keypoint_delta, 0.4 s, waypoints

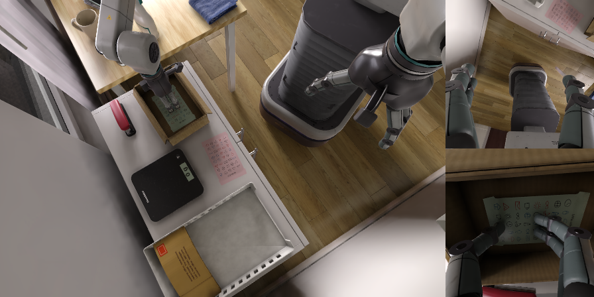R -215 708 371, 1 100 -2, 55 -2 -83, 43, tips 0 -31 146, 12 29 146, -12 29 146. L 196 395 173, 0 100 0, -79 0 62, 126, tips 0 75 145, 12 -74 147, -12 -74 147. Camera 731, -5 96 27, 100 5 0

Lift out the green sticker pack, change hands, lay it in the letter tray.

R500503500508499488492500513t500508500i500492500m500493500 L500500500499500500499500500
